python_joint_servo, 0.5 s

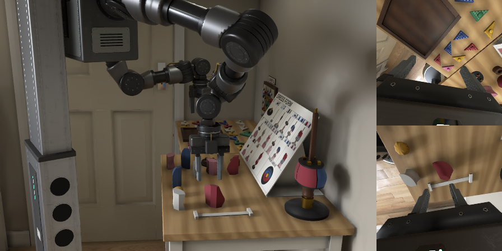R joints 57 69 -109 126 -57 -40 75, 236 -416 109, -3 -8 -100, 90 -43 1, 50. L joints 28 -7 -13 77 1 -106 14, 571 134 142, 0 0 -100, 0 -100 0, 110. Torso joints 885. Base. Camera -397 -1294 556, 52 81 -26, 84 -53 1
right.servo_j([0.988, 1.199, -1.909, 2.207, -0.995, -0.693, 1.311])
right.gripper.move(0.050)
left.servo_j([0.491, -0.117, -0.219, 1.349, 0.012, -1.852, 0.236])
left.gripper.move(0.110)
torso.move(0.885)
base.move(0.000, 0.000, 0.000)

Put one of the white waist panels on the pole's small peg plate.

right.servo_j([0.957, 0.789, -2.140, 2.263, -1.299, -0.888, 1.993])
left.servo_j([0.490, -0.117, -0.221, 1.351, 0.012, -1.853, 0.238])
